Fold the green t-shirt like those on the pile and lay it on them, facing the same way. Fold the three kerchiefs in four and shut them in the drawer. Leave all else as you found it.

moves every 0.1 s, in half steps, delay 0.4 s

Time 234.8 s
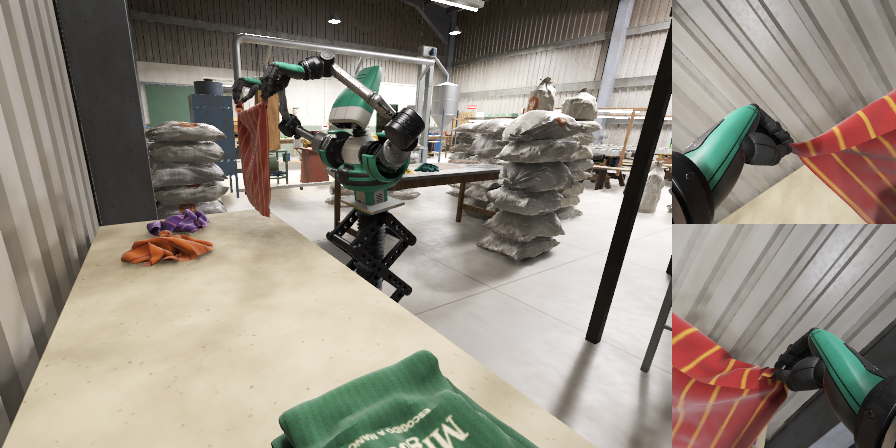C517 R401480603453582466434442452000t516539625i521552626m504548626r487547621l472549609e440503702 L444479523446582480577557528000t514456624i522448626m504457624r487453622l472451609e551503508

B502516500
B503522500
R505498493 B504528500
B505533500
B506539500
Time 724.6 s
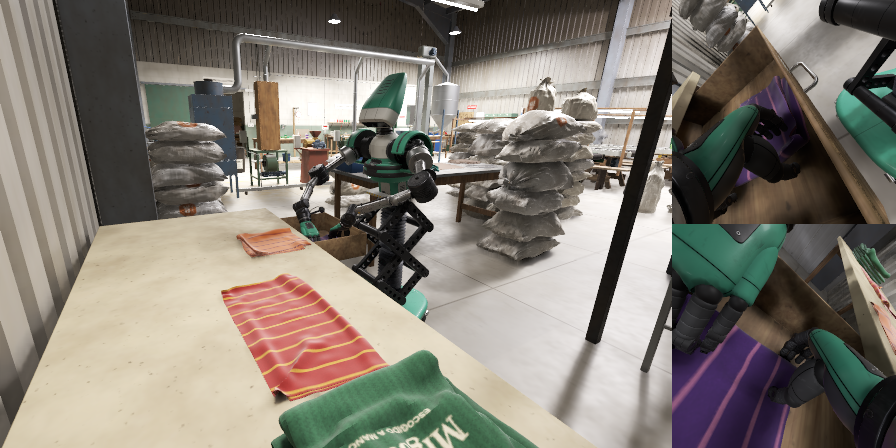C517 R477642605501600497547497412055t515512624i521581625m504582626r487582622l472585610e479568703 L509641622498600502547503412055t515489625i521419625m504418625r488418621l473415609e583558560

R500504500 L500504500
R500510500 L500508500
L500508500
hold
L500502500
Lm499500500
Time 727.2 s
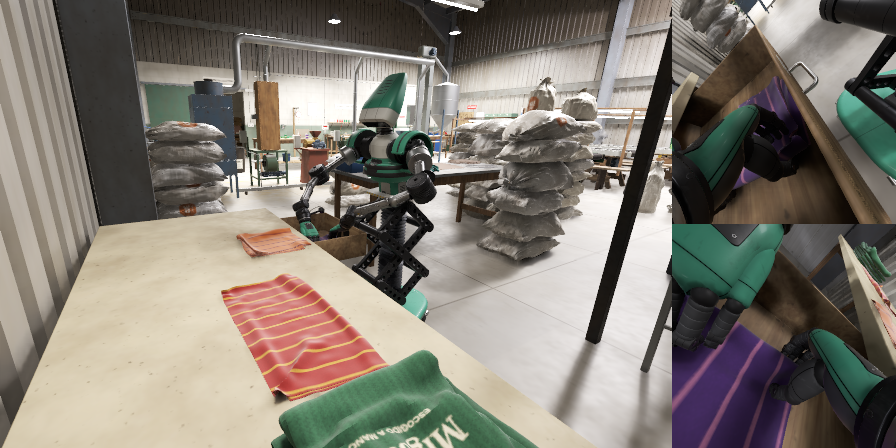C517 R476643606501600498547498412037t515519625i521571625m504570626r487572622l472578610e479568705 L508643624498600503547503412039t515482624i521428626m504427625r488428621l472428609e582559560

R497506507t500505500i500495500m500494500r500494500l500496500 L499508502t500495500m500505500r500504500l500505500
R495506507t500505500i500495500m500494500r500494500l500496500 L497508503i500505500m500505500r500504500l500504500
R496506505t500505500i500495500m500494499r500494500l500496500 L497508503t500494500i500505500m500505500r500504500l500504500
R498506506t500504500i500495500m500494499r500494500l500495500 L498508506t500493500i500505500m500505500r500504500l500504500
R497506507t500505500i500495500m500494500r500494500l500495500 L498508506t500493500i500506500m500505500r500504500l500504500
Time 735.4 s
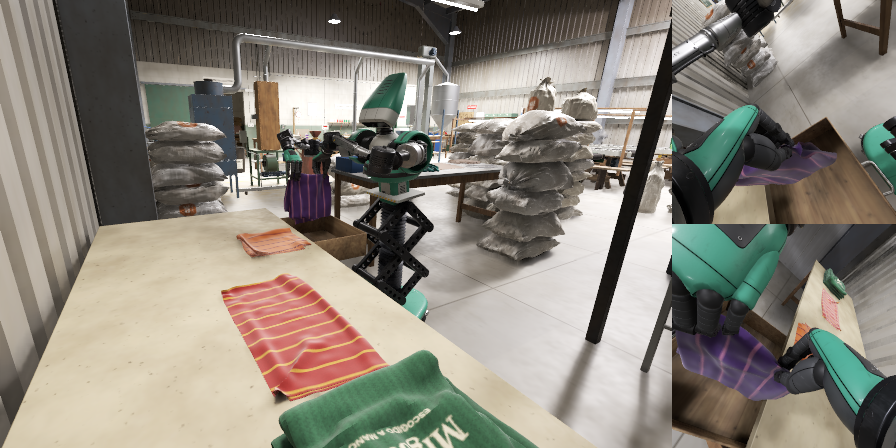C517 R454563645501600498547497412000t515536625i522550626m505551627r487547621l473549609e467535742 L486563662499600502547502412000t512462624i522451625m501450626r488452622l473451609e543533571

R481488540 L481490540
R480492542 L481490540e473486531
R481494540 L478492541e475486531
R480496542 L478496541502500501500e474492535
R477500545 L479500543
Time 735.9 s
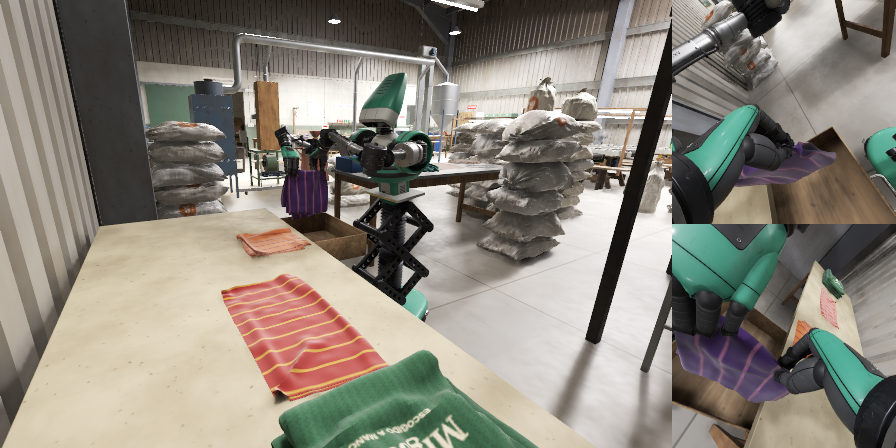C517 R449560655501600497547497412000t515536625i522550626m505551627r487547621l473549609e469534748 L482560672499600502547502412000t512462624i522451625m501450626r488452622l473451609e535531579

R476502546 L476502546
R473502550 L473502550
R473504550 L474506552
R475508548 L475508548
R477508545 L477508545e482494542
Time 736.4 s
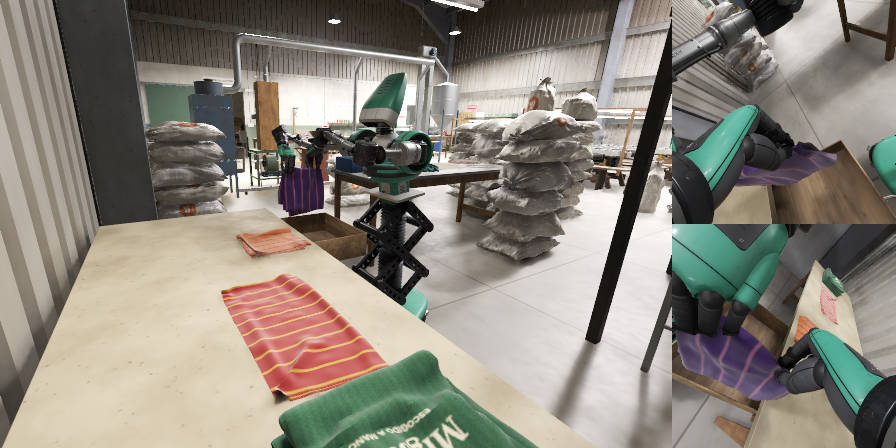C517 R444559665501600497547497412000t515536625i522550626m505551627r487547621l473549609e471534753 L476559682499600502547502412000t512462624i522451625m501450626r488452622l473451609e530528587

R482510536 L482508536e487482534
R485510528 L486510527e493476523
R491514518502500501500 L491514518e498484512
R495518509504500501500 L496516509501500503500e499492504
R499526504 L499526504504500501500e501496496
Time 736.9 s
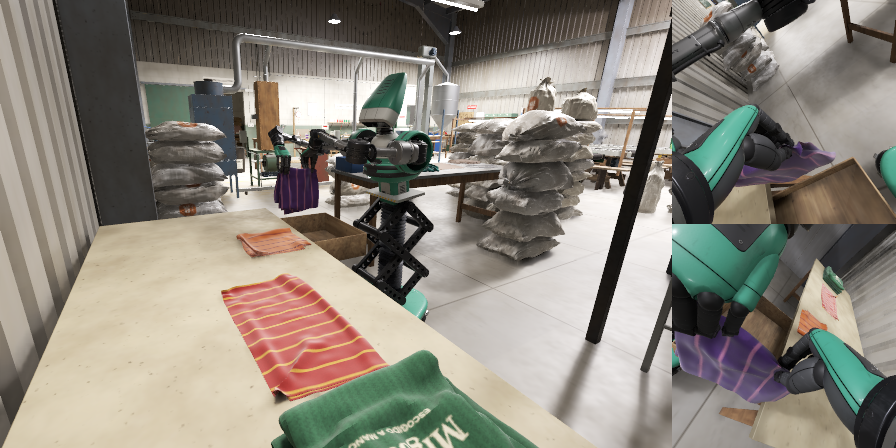C517 R437562679501600497547497412000t515536625i522550626m505551627r487547621l473549609e474534760 L469561696499600502547502412000t512462624i522451625m501450626r488452622l473451609e522526602

R499534502504500501500 L497534501504500501500e502504494
R499542502 L499542502503500503500e500518496
R499550502504500501500 L501550503503500503500e500528494
R499550502 L499550502504500501500e500536496
R500546500501500503500 L500546500504500501500
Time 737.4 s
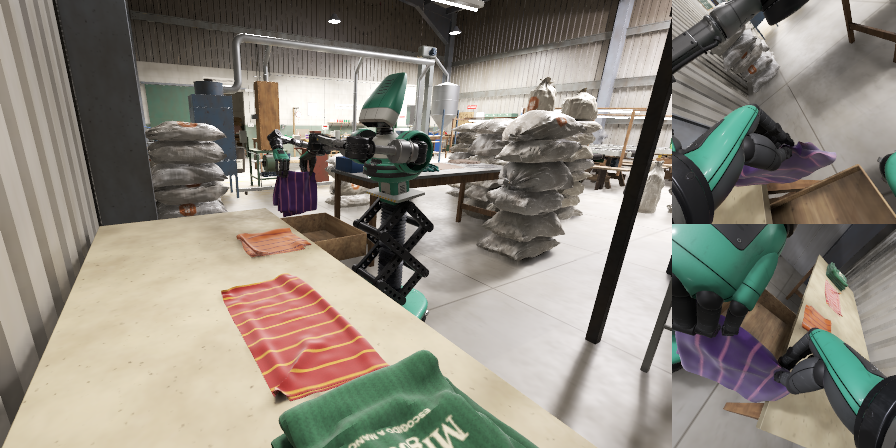C517 R435568682500600499547499412000t515536625i522550626m505551627r487547621l473549609e475535762 L467567699498600504547504412000t512462624i522451625m501450626r488452622l473451609e522524603

R500540500501500503500 L500540500
R500528500 L500530500
R502516501502500501500 L502516501
hold
R501498498
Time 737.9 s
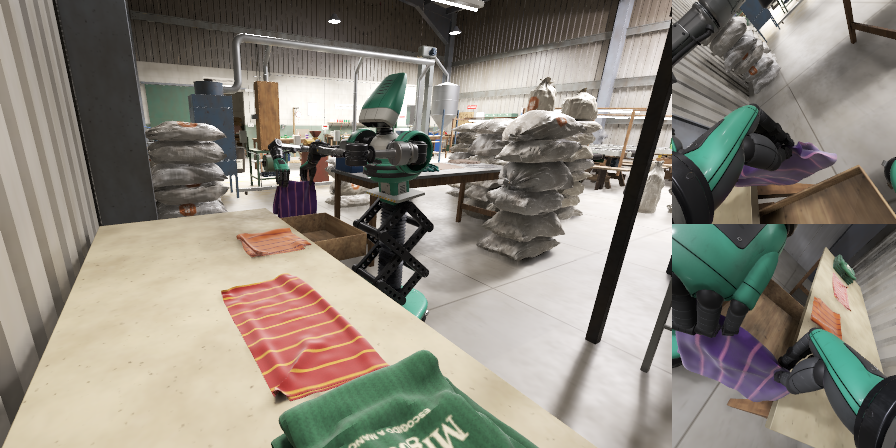C517 R435580682499600502547502412000t515536625i522550626m505551627r487547621l473549609e476538762 L467579699497600506547507412000t512462624i522451625m501450626r488452622l473451609e522531602

hold
hold
hold
hold
hold
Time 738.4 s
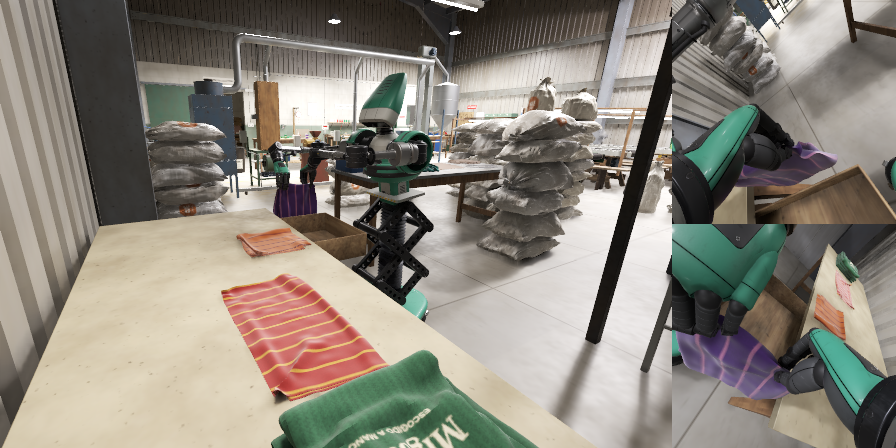C517 R435583682499600502547503412000t515536625i522550626m505551627r487547621l473549609e476539762 L467582699496600506547507412000t512462624i522451625m501450626r488452622l473451609e522533602

hold
R504478501498500499500 L503480499
R506456502 L504456500498500499500
R509438499496500499500 L509436499
R512428496497500497500 L513428499497500497500
R514430490495500496500e496478499 L514432490495500496500e505452498
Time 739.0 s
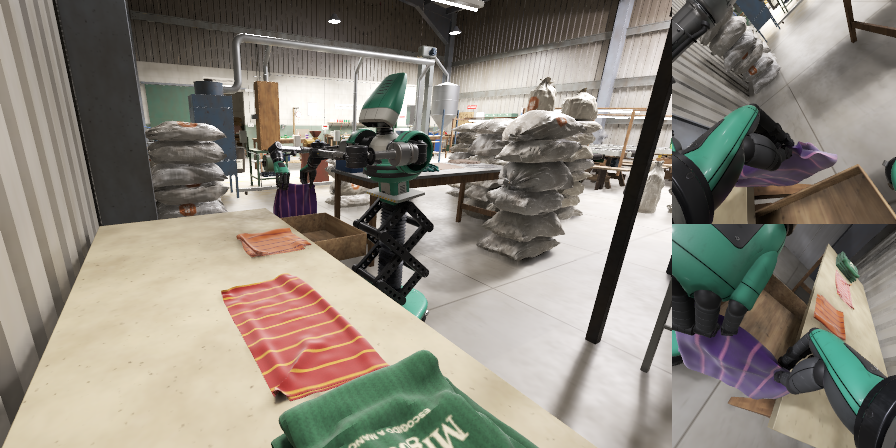C517 R435583682499600502547503412000t515536625i522550626m505551627r487547621l473549609e476539763 L467582699496600506547507412000t512462624i522451625m501450626r488452622l473451609e522533602

R515442482494500498500 L515442484494500498500e507450492
R520458471 L520458471496500499500e514468475
R525474456 L525474456e520486458
R533482436 L533482436e532494439
R541486421 L540486423e543496426
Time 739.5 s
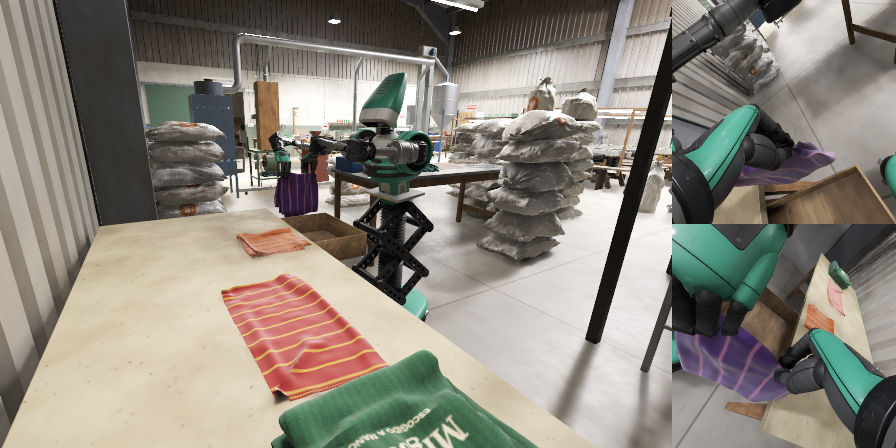C517 R438565681501600498547498412000t515536625i522550626m505551627r487547621l473549609e476534762 L470565698498600503547504412000t512462624i522451625m501450626r488452622l473451609e523522601

R546490417 L546490419
R546496419498500499500 L546494419
R542496424 L542498422
R540498429 L540500428
R540498429498500499500 L540500429
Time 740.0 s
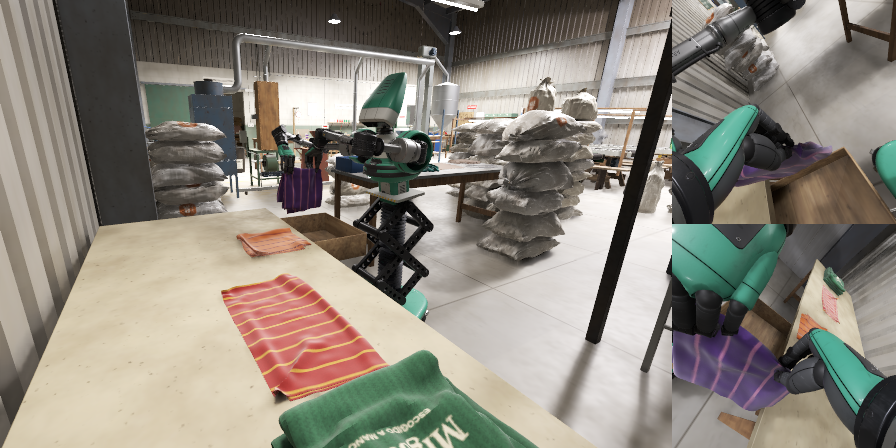C517 R446560665501600498547498412000t515537625i522550626m505551627r487547621l473549609e471533754 L478559682498600502547503412000t512462624i522451625m501450626r488452622l473451609e532520584

R540500428 L540500428497500497500e562506449
R540500428 L538502427e565504454
R538498427498500499500 L538500427e568508457
R540498428 L540500428e570510462
R540500429 L540500428
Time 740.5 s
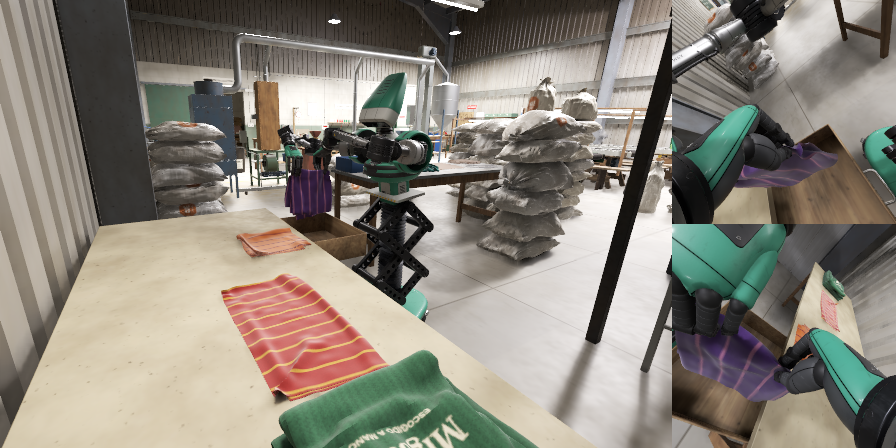C517 R457559644502600497547497412000t515537625i522550626m505551627r487547621l473549609e467533740 L489558662498600502547503412000t512462624i522451625m501450626r488452622l473451609e548523568

R540498429497500501500 L538500427498500499500
R540500428 L540502428
R540500428498502499500 L540500428497502497500
R538498429496502499500 L538500427
R538498429 L538500429e576502490
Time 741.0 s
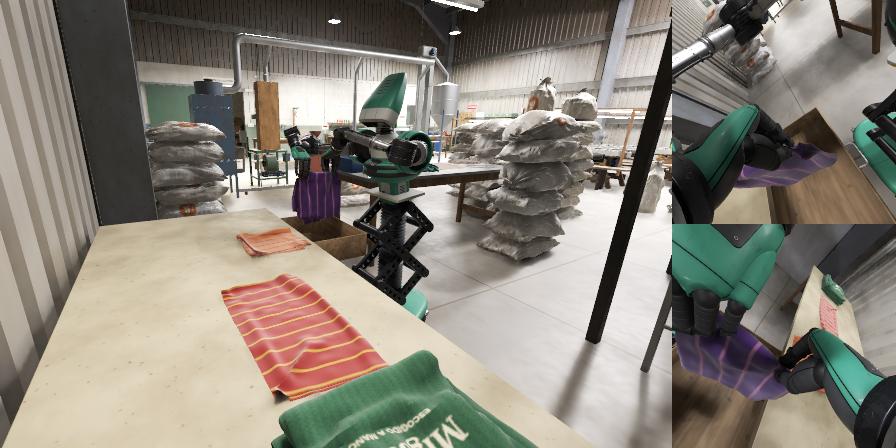C517 R468559625502600497547496412000t515537625i522550626m505551627r487547621l473549609e465532724 L500558642499600501547502412000t512462624i522451625m501450626r488452622l473451609e568526558

R540500429 L538498429498500499500e577498495
R539498431 L540498429
R539500431 L539500431
R538500429496500500500 L538504429497500497500
R541506426 L539508425
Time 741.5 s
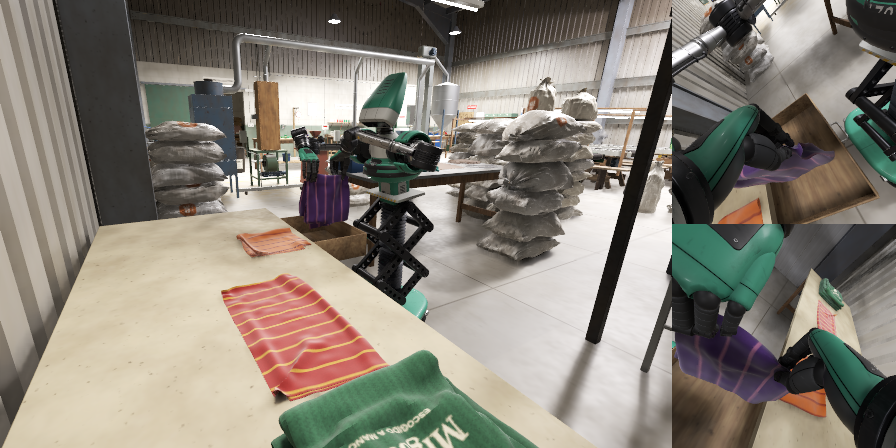C517 R477559607503600496547495412000t515537625i522550626m505551627r487547621l473549609e466531710 L509559624500600500547500412000t512462624i522451625m501450626r488452622l473451609e585528554

R542516424496500499500 L542516422497500497500
R542526422496500499500 L544526423
R536536434496500499500e536504445 L537534435496500499500
R527542452494500498500e524500464 L525540452494500498500
R513550473e512502485 L513550473495500496500
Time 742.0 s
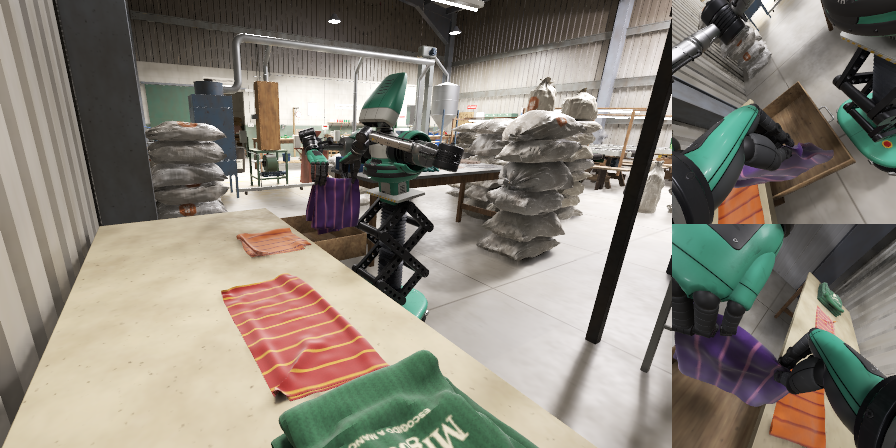C517 R489560585503600494547493412000t515537625i522550626m505551627r487547621l473549609e475530688 L521560602500600499547499412000t512462624i522451625m501450626r488452622l473451609e609529556

R502560488494500500500e501514498 L506560489497500497500
R500568496 L503566497496500499500
R501570498496500499500 L501568496496500499500
R503560499 L501560498496500499500
R500548500498500499500 L502546501
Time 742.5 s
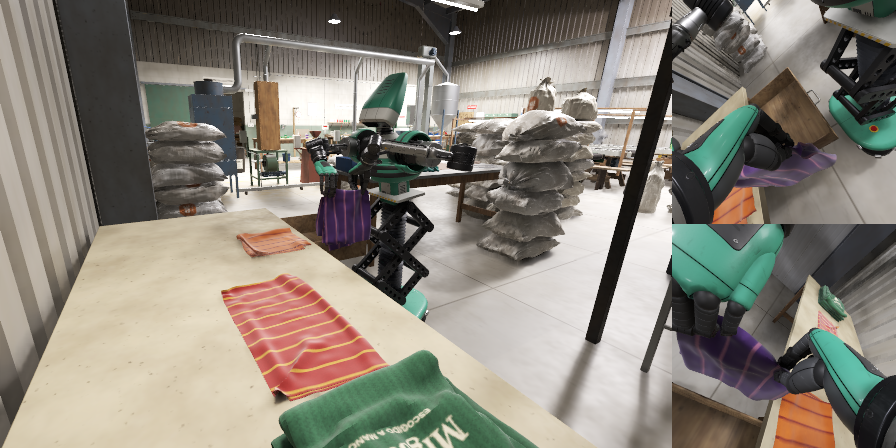C517 R497572571505600491547490412000t515537625i522550626m505551627r487547621l473549609e481531679 L528571588502600496547495412000t512462624i522451625m501450626r488452622l473451609e618530559

R499526502 L502524501
L500508500
hold
hold
hold
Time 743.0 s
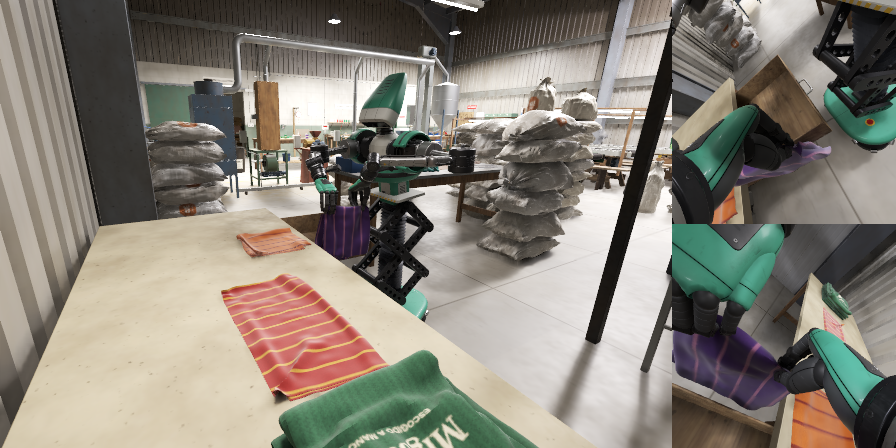C517 R497588570506599489547487413000t515537625i522550626m505551627r487547621l473549609e481539679 L529587587504600493547492412000t512462624i522451625m501450626r488452622l473451609e618532559

hold
hold
hold
hold
hold
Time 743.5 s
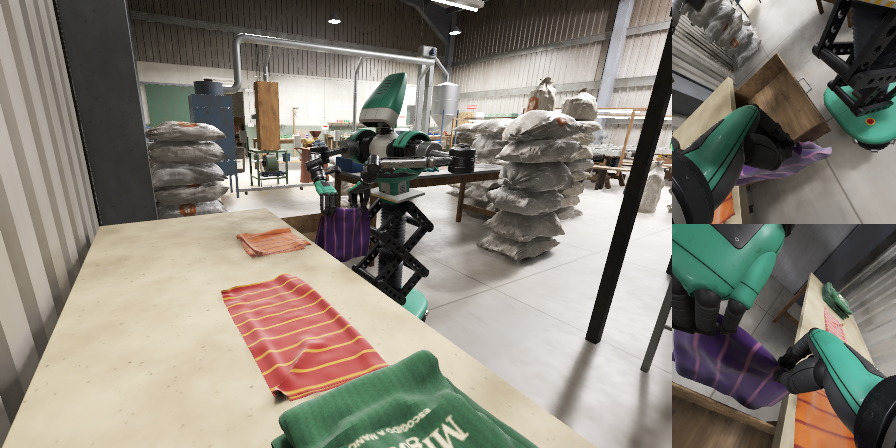C517 R497588570506599489547487413000t515537625i522550626m505551627r487547621l473549609e481539679 L529587587503600493547492412000t512462624i522451625m501450626r488452622l473451609e618532559

hold
hold
hold
hold
hold
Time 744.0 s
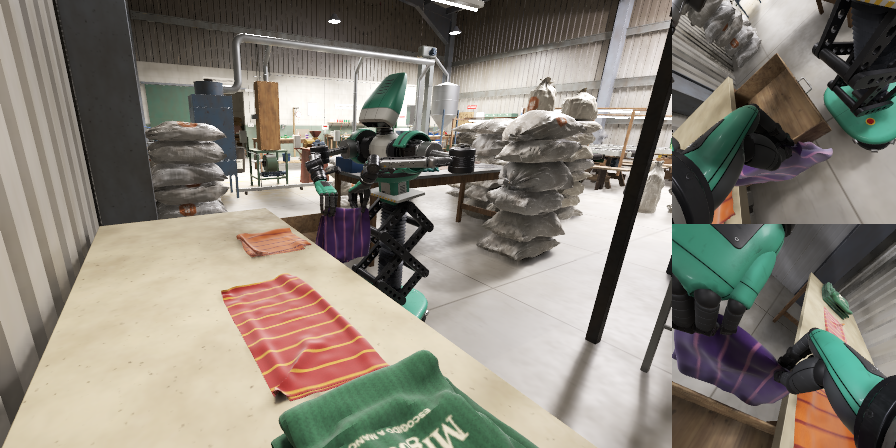C517 R497588570506599489547487413000t515537625i522550626m505551627r487547621l473549609e481539679 L529587587503600493547492412000t512462624i522451625m501450626r488452622l473451609e618532559

hold
hold
hold
hold
hold
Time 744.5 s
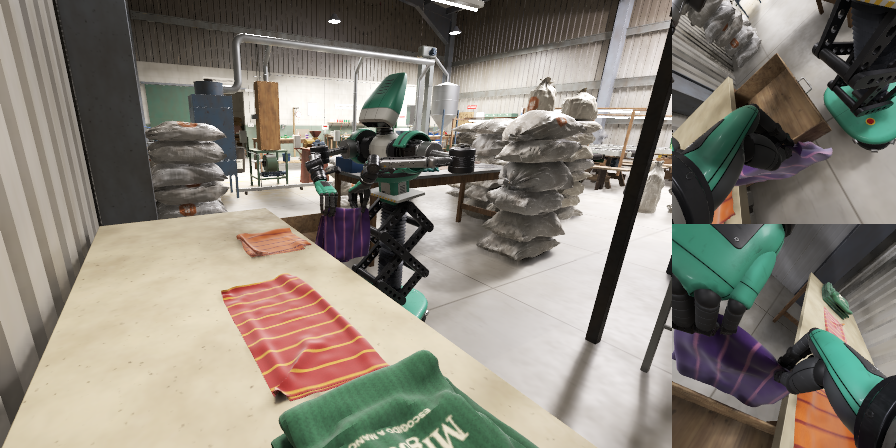C517 R497588570506599489547487413000t515537625i522550626m505551627r487547621l473549609e481539679 L529587587503600493547492412000t512462624i522451625m501450626r488452622l473451609e618532559

hold
hold
hold
hold
hold
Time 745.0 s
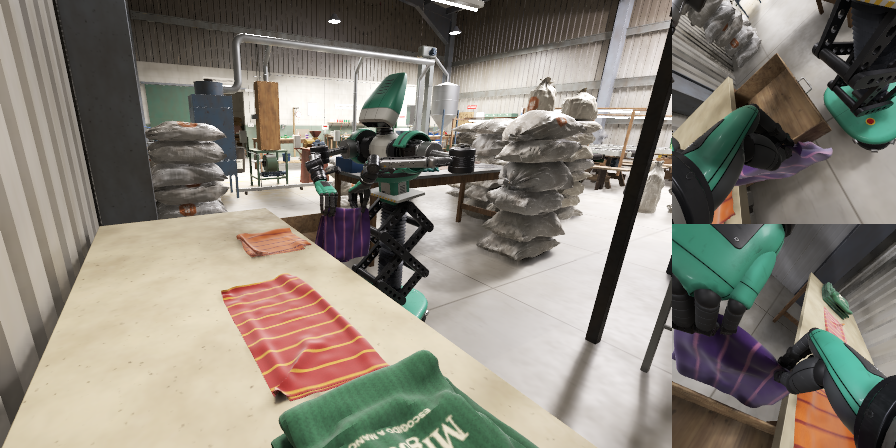C517 R497588570506599489547487413000t515537625i522550626m505551627r487547621l473549609e481539679 L529587587503600493547492412000t512462624i522451625m501450626r488452622l473451609e618532559

R498504506498500499500 L497502507
R493508512 L492508514498500499500
R488512521498500499500 L490512520
R486514525497500497500 L486514525496500499500
R485518528 L485516528496500499500
R483520532496500499500 L483518532496500499500
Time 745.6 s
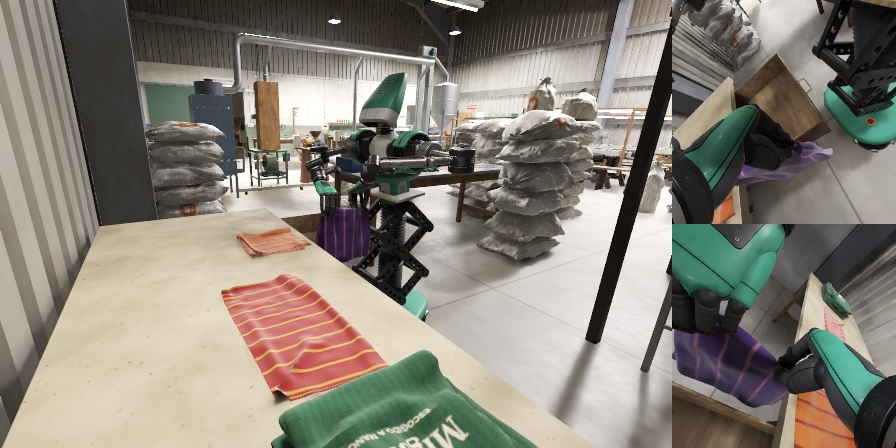C517 R496588571506599488547486413000t515537625i522550626m505551627r487547621l473549609e480540681 L528588588504600493547492412000t512462624i522451625m501450626r488452622l473451609e617532558

R483520532496500499500 L483518532496500499500
R483520532 L483520532
R483520532499500497500 L483520532498500499500e469502492
R483520532 L483520532498500499500e466504494
R483518532498500499500 L482518532498500499500
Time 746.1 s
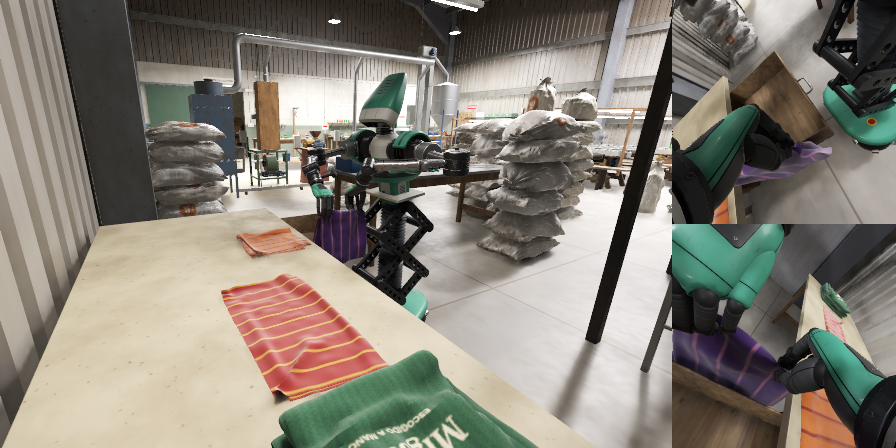C517 R492593578507599485547483413000t515537625i522550625m505551627r487547621l473549609e475543690 L524593595505599490547489412000t512462624i522451625m501450626r488452622l473451609e610535556

R482520532498500499500 L483520532
R482520532 L483520532
R483520532 L483520532497500501500
R484520530 L484520530
R484522530498500499500 L484520530
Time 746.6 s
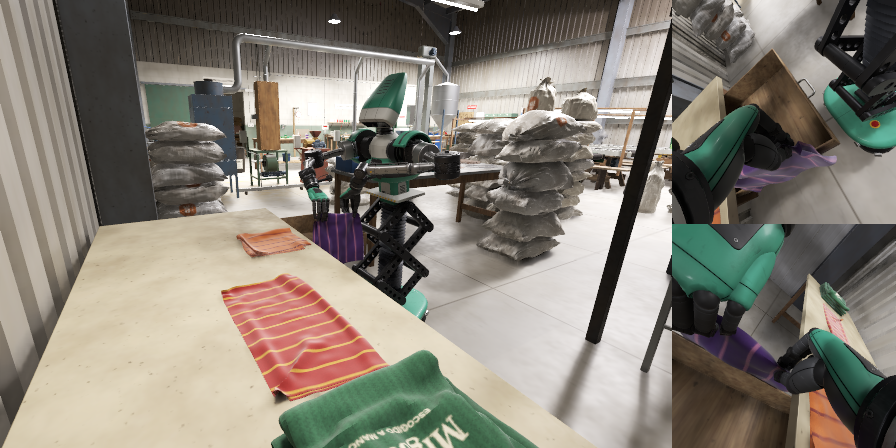C517 R488598587509598483546481413000t515537625i522550625m505551627r487547621l473549609e471547699 L520598604507599488546486412000t512462624i522451625m501450626r488452622l473451609e600537555

R485524528 L485524528500500500500
R486526527 L486526527
R486526527 L486526527
R487528527 L486526527
R486528527 L486528525
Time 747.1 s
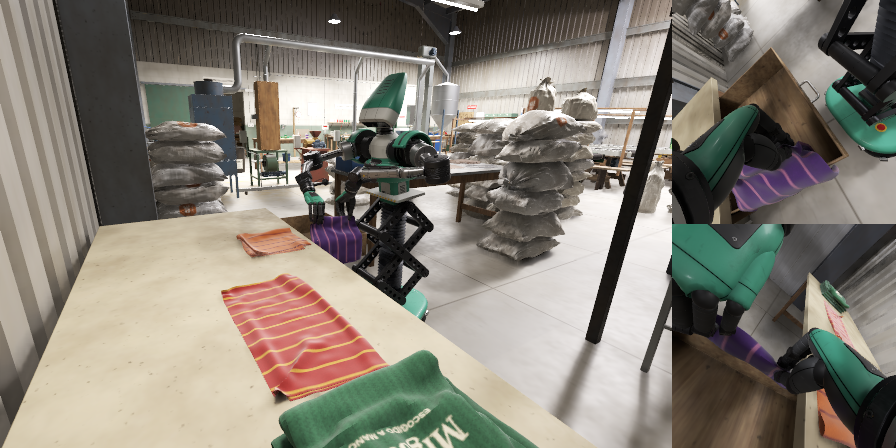C517 R483605595509598482546480414000t515537625i522550625m505551627r487547621l473549609e470551707 L515604612507599487546485413000t512462624i522451625m501450626r488452622l473451609e591541555

R486530525 L488530525
R486530525 L487530527e470512506
R488530525 L486528525
R486528527 L486526525
R486528525 L488528525
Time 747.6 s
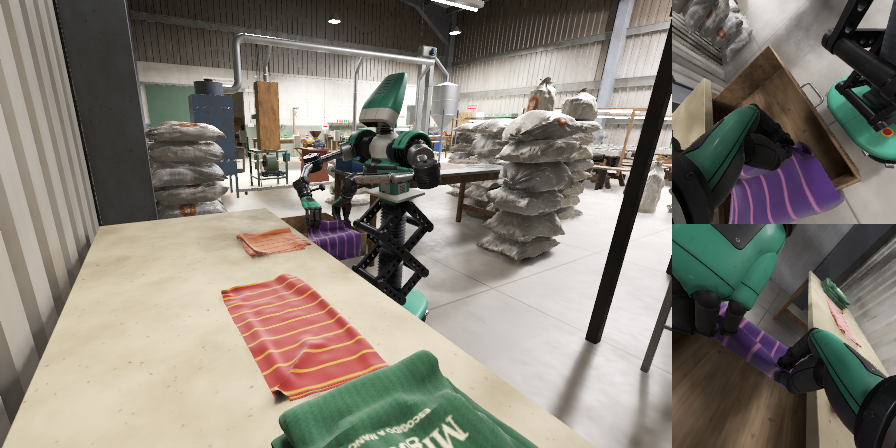C517 R480612602509598482546480414000t515537625i522550625m505551627r487547621l473549609e470554713 L511612619507599487546485413000t512462624i522451625m501450626r488452622l473451609e583546556

R489526524 L489526524
R490522520 L490522522
R492518516 L492518516
R493514512 L493514512
R495506507
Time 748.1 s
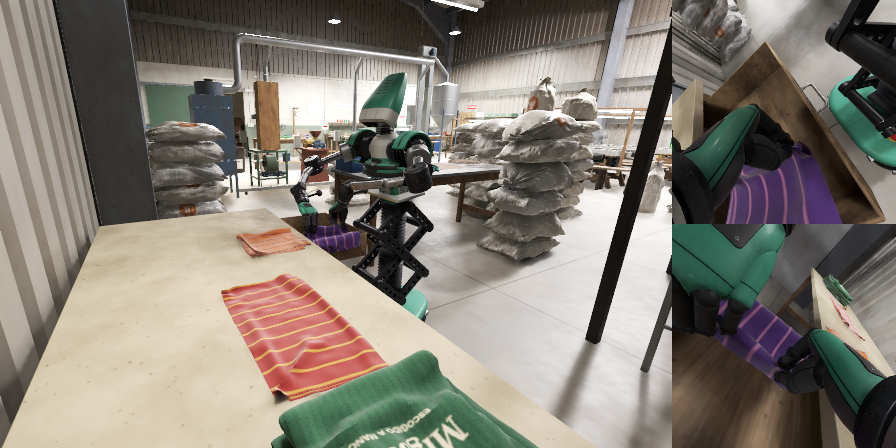C517 R476620609509598482546480414000t515537625i522550625m505551627r487547621l473549609e471558718 L508620626507599487546485413000t512462624i522451625m501450626r488452622l473451609e575550558

L499502502
R500500500
hold
hold
hold
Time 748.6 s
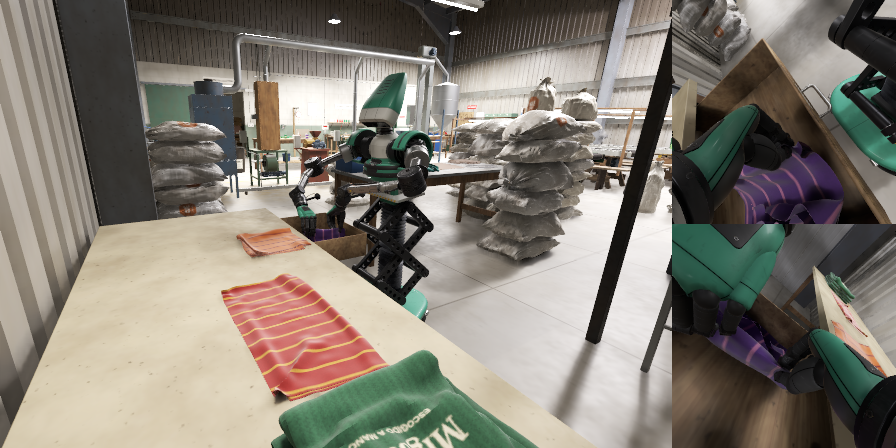C517 R474624612509598482546480414000t515537625i522550625m505551627r487547621l473549609e471560720 L506624630507599487546485413000t512462624i522451625m501450626r488452622l473451609e573552560

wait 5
R498502506 L498502506
R495506513 L494506511
R491512518 L491512518
R488514521 L490514522
R486514527 L486514525
R485514528 L485514528
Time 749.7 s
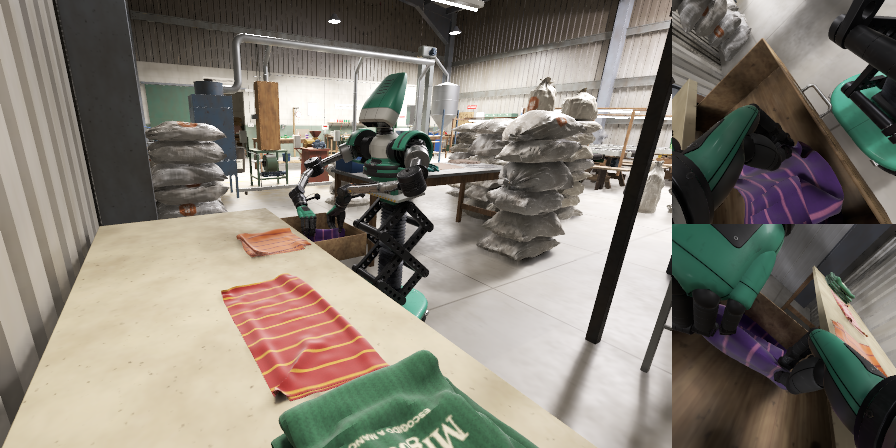C517 R474625613509598482546480414000t515537625i522550625m505551627r487547621l473549609e471560721 L506624630507599487546485413000t512462624i522451625m501450626r488452622l473451609e572553560

R485514528 L484514530
R484512530 L484512530
R484510530 L484510530
R484508530 L484508530e470506517
R484508530 L484506530
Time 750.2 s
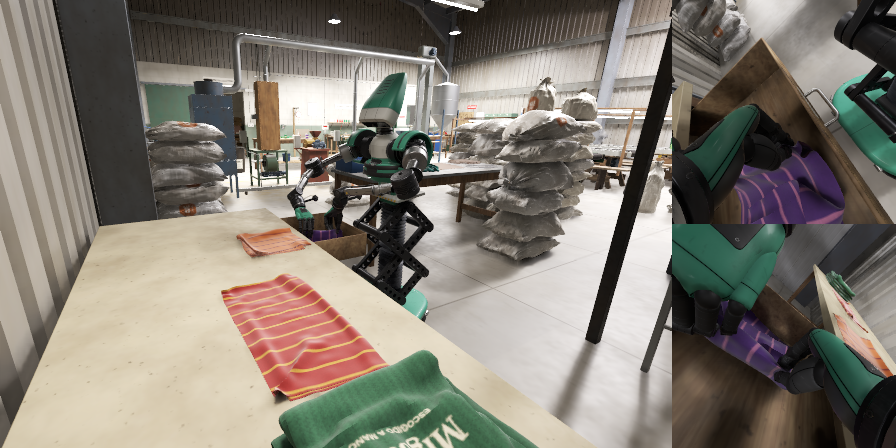C517 R471628619509598482546480414000t515537625i522550625m505551627r487547621l473549609e472561725 L503628636507599487546485413000t512462624i522451625m501450626r488452622l473451609e566556563

R483506532 L483506532
R483506532 L483506532
R483506532 L483504532
R483504532 L482502532
R482502532 L482502532
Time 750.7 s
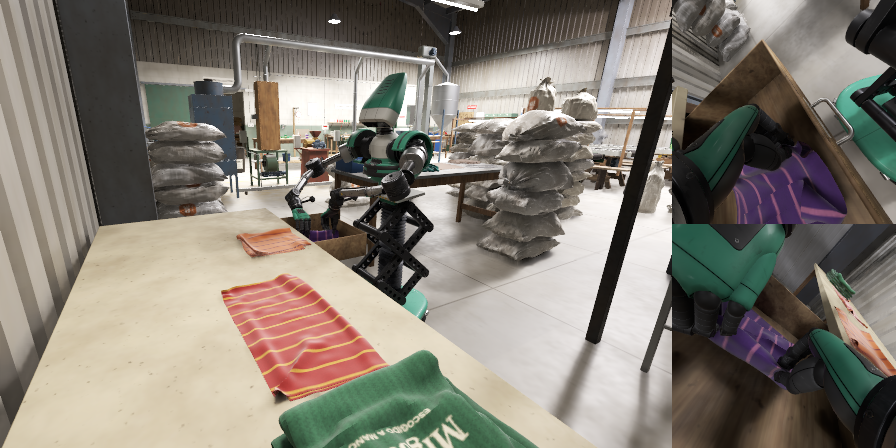C517 R466631627509598482546480414000t515537625i522550625m505551627r487547621l473549609e472562731 L498631644507599487546485413000t512462624i522451625m501450626r488452622l473451609e558559568

R483502532 L483502532
R483504532 L483502532
R485502528 L485502528
R486502527 L487502527
R490500522 L490502522
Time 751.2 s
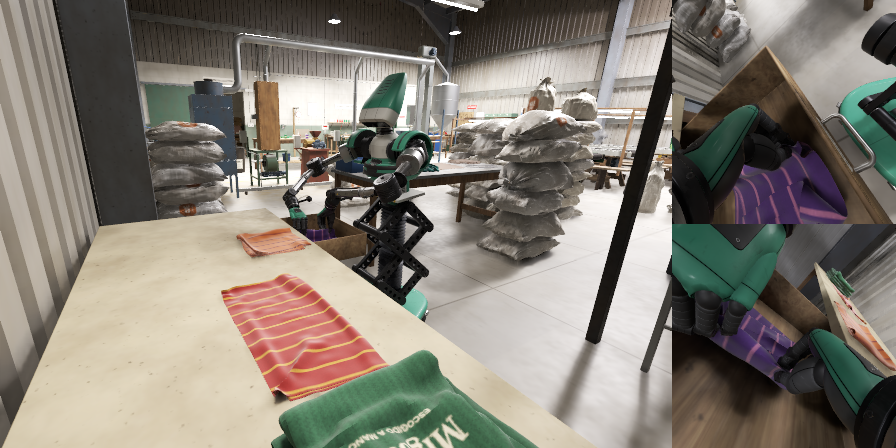C517 R461632637509598482546479414000t515537625i522550625m505551627r487547621l473549609e473562738 L493632654507599487546485413000t512462624i522451625m501450626r488452622l473451609e550562575

R492500516 L492500516
hold
hold
hold
hold
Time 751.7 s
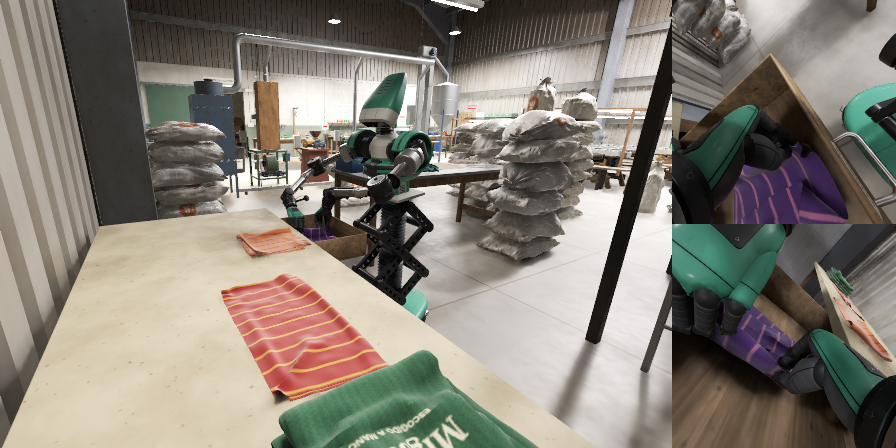C517 R458633644509598482546479414000t515537625i522550625m505551627r487547621l473549609e474561742 L489633661507599487546485413000t512462624i522451625m501450626r488452622l473451609e545564581

hold
R501490496502500501500 L501490496502500501500
R503478493504500501500 L503478493
R506466489506500502500 L506468489504500501500e510480480
R509460486506500502500 L508460486505500504500
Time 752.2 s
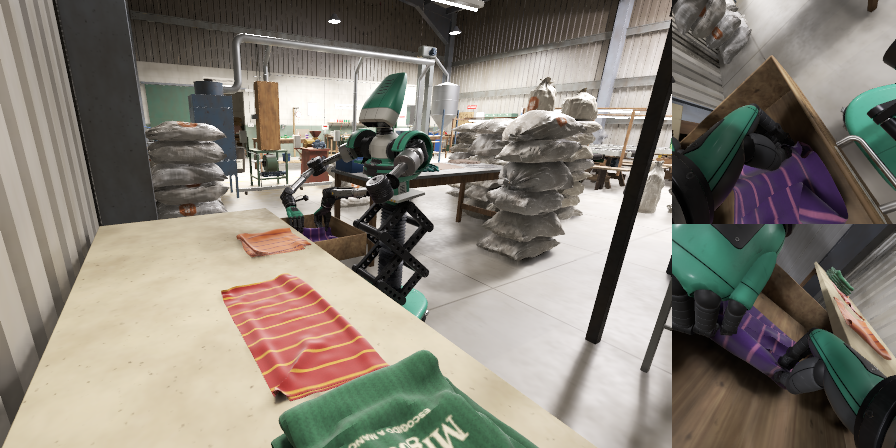C517 R457633644509598482546480414000t515537625i522550625m505551627r487547621l473549609e474561742 L489633661507599487546485413000t512462624i522451625m501450626r488452622l473451609e545564581

R508452484506500502500 L506452483505500504500
R508448484505500504500 L508448484507500503500
R508446484505500504500 L508446484507500503500
R510446485506500502500 L508446484506500502500
R511444483506500502500 L510446485504500501500
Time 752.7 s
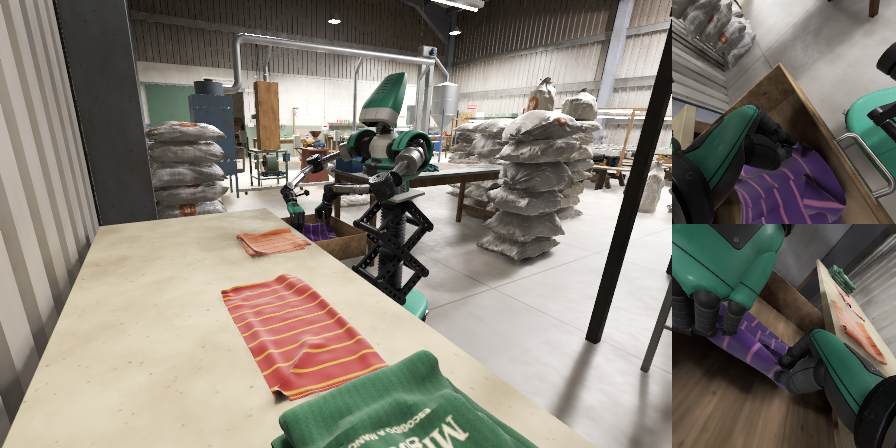C517 R458625642508599486546484413000t515537625i522550625m505551627r487547621l473549609e472558742 L490625659504599490547489412000t512462624i522451625m501450626r488452622l473451609e548561577

R509444482506500502500 L510446485504500501500
R508444486506500502500 L508446486506500502500
R507444488504500501500 L506444489506500502500
R505444493504500501500 L505444493504500501500e508474486
R503442499506500502500 L501444498504500501500e502474488
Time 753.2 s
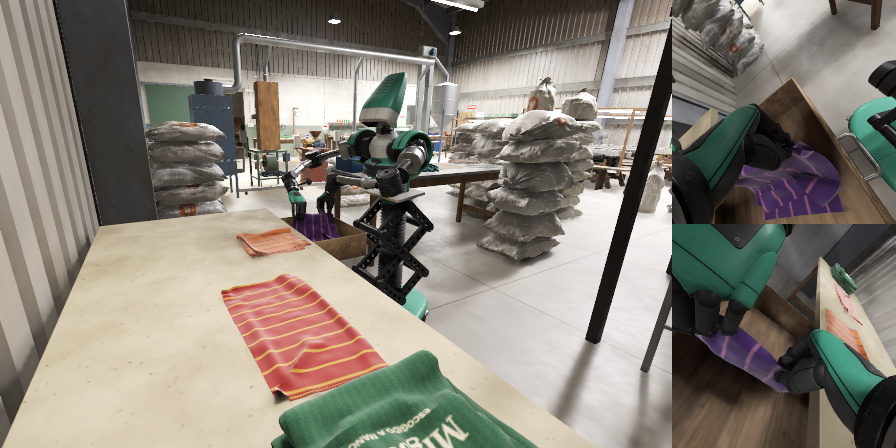C517 R461609637504600492547490412000t515537625i522550626m505551627r487547621l473549609e469549740 L493609654502600496547495412000t512462624i522451625m501450626r488452622l473451609e554554569

R498438506505500504500 L498438506506500502500e498478493
R494434511505500504500 L494436511507500503500e492478499
R492442514507500503500 L492442516507500503500
R490456520507500503500 L490456522506500502500
R486474527507500503500 L486474527505500504500
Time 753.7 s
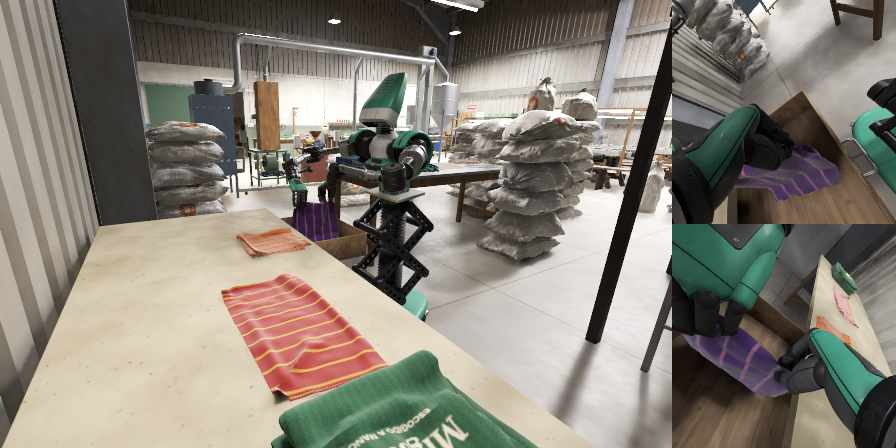C517 R461594636502600496547496412000t515537625i522550626m505551627r487547621l473549609e467542739 L493593653499600501547501412000t512462624i522451625m501450626r488452622l473451609e556548565

R480490535507500503500 L481492533507500505500
R477498545507500503500 L477500545507500503500
R474500552506500502500 L472500551507500503500
R474502552506500502500 L472500551507500505500
R473504548507500505500 L475504550507500505500
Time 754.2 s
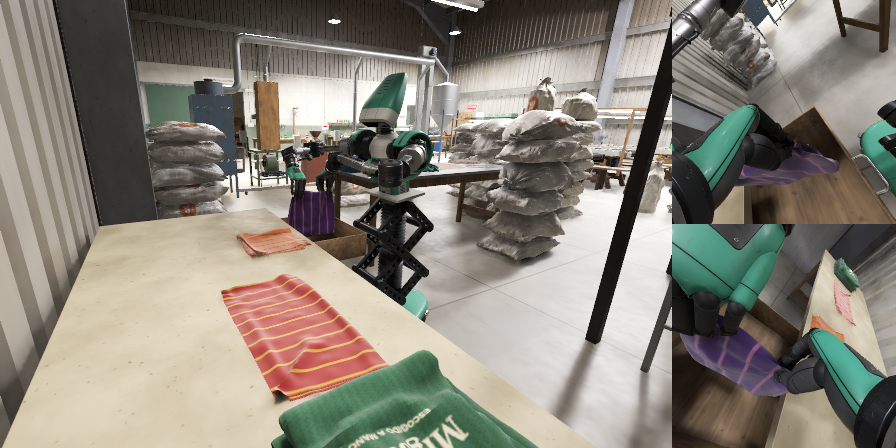C517 R458584643499600502547503412000t515537625i522550626m505551627r487547621l473549609e467537742 L490584660496600507547508412000t512462624i522451625m501450626r488452622l473451609e551546568

R477510543 L479510543505500504500
R479516537506500502500 L482516536503500503500
R485518528 L485518528503500503500
R490514520504500501500 L488514519504500501500
R496508511 L495508509
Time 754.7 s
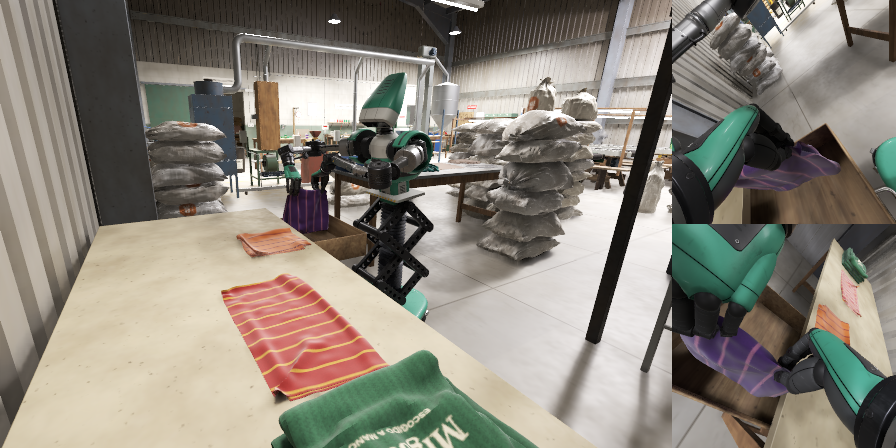C517 R451585655496600507547508412000t515537625i522550626m505551627r487547621l473549609e469536748 L483584672494599512546514413000t512462624i522451625m501450626r488452622l473451609e544549574

hold
hold
hold
hold
hold
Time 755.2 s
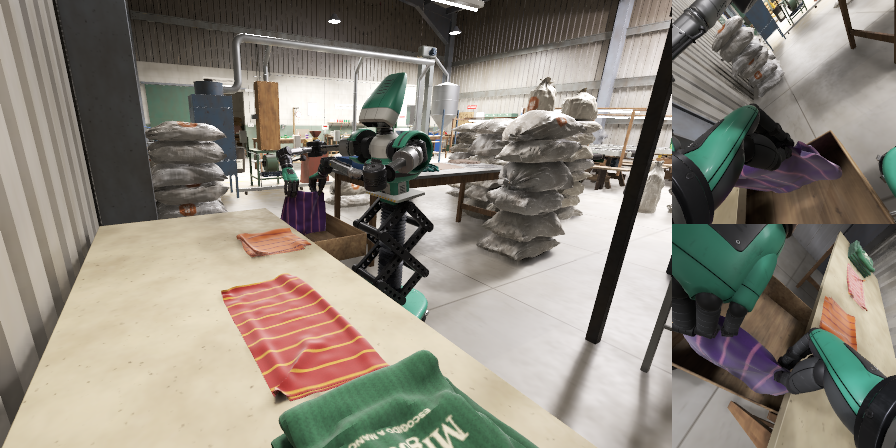C517 R448588661495599510547511412000t515537625i522550626m505551627r487547621l473549609e471537752 L480588678493599514546516413000t512462624i522451625m501450626r488452622l473451609e540552579

hold
hold
hold
hold
hold
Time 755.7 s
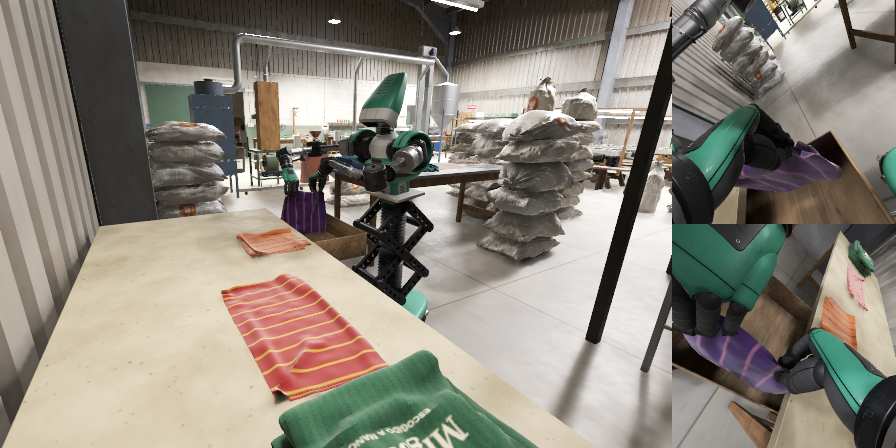C517 R448588661495599510547511412000t515537625i522550626m505551627r487547621l473549609e471537752 L480588678493599514546516413000t512462624i522451625m501450626r488452622l473451609e540552579

hold
hold
hold
hold
hold
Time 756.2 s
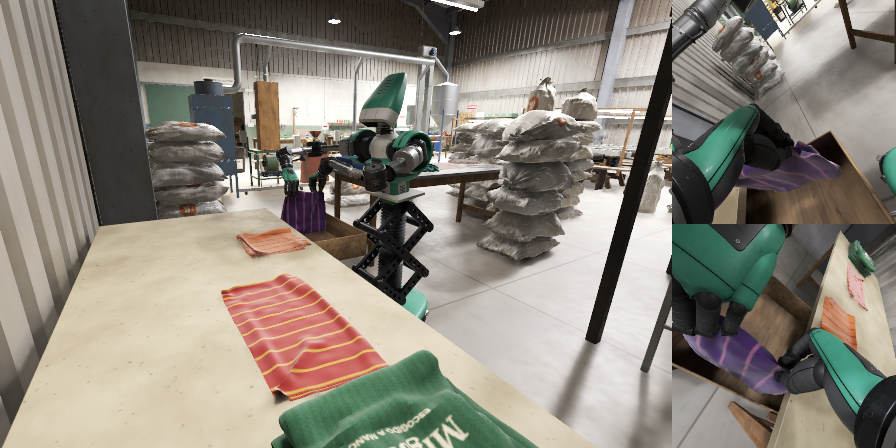C517 R448588661495599510547511412000t515537625i522550626m505551627r487547621l473549609e471537752 L480588678493599514546516413000t512462624i522451625m501450626r488452622l473451609e540552579

hold
R501504498 L500506500
R501512498 L500512500
R501518496 L501518496e506502496
R504522495 L504522495e507504494
R505520491e498500495 L505520491e509508493
